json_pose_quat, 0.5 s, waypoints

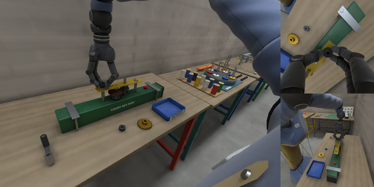R 676 -56 183, 0 0 -100, 78 62 0, 20, tips 0 -22 176, 15 21 177, -15 19 177. Camera 152 163 472, 65 -56 -51, -60 -79 11
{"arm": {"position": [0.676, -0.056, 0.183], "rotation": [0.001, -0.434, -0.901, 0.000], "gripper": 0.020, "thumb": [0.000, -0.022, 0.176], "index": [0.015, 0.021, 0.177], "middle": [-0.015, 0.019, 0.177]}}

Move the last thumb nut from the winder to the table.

{"arm": {"position": [0.678, -0.055, 0.183], "rotation": [0.001, 0.041, -0.999, -0.001], "gripper": 0.005, "thumb": [0.000, -0.007, 0.170], "index": [0.015, 0.010, 0.173], "middle": [-0.015, 0.009, 0.174]}}
